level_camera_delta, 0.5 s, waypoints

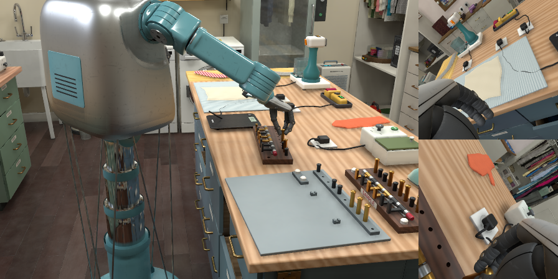R 264 556 1459, 9 98 -19, 96 -4 27, 3, tips 15 39 125, 24 56 125, 6 58 125. L -232 409 1930, 0 100 0, -84 0 -54, 60, tips 15 -9 125, 21 -84 126, 4 -85 125. Base. Camera 632, 0 37 93, 100 0 0

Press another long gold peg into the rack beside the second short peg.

R499512500500500500497t502512496i499494498m500494497 L500500500500500500501t500500500i500500500m500500500 B500500500
